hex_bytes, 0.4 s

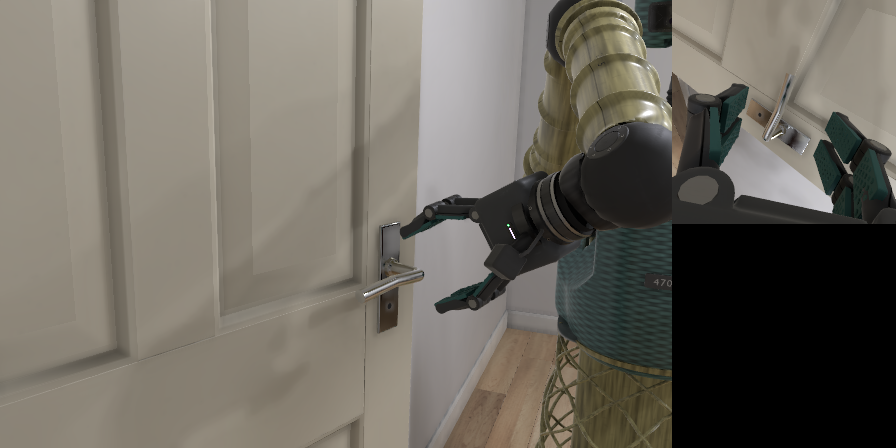R 115 180 674, -57 49 65, -43 -86 27, 75. Camera 1252, 0 20 98, 100 -1 0

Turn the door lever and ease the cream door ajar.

done
